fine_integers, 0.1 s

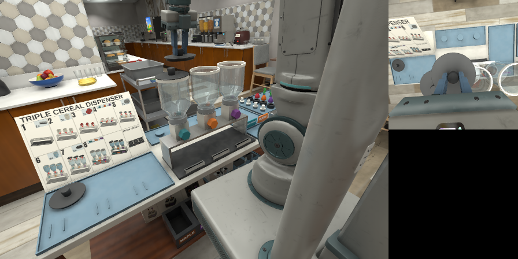R 488 69 433, 21 3 -98, 8 -100 -1, 26. Base. Camera -144 337 502, 78 -37 -50, -46 -88 -7
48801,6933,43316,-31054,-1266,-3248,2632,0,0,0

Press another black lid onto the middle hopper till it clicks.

47009,1807,43098,-31104,-1249,-3213,1823,-3,-1,0
